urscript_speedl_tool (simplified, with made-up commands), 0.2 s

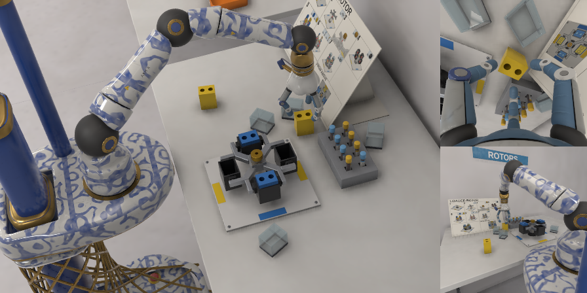R 87 1369 1398, 0 100 0, 99 0 14, 64, tips 0 -40 147, 35 20 147, -35 20 147. Base. Camera 2358, -8 73 68, 99 11 0

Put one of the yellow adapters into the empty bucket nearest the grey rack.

speedl(in_tool([-0.001, -0.003, 0.032, 0.00, 0.00, 0.00]), a=5)
rq_move(147)
set_thumb([0.000, 0.014, 0.002])
set_index([-0.014, -0.010, 0.000])
set_middle([0.015, -0.009, 0.000])
set_base([0.000, 0.000, 0.00])
